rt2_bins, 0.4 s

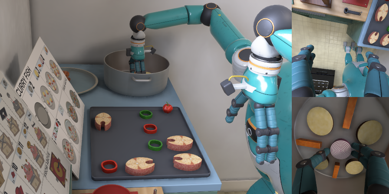R 398 -580 30, -2 -1 -100, -12 99 -1, 53, tips 0 -35 145, 12 35 146, -12 35 147. L 376 244 264, 0 0 -100, 0 -100 0, 126, tips 0 75 145, 12 -74 147, -12 -74 147. Base. Camera 776 783 651, -27 -85 -45, -96 26 8

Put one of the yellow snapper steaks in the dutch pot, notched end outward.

0 132 142 181 128 128 128 127 128 125 128 128 131 128 128 131 128 128 128 128 128 128 128 0 128 128 128 128 128 128 128 128 128 128 128 128
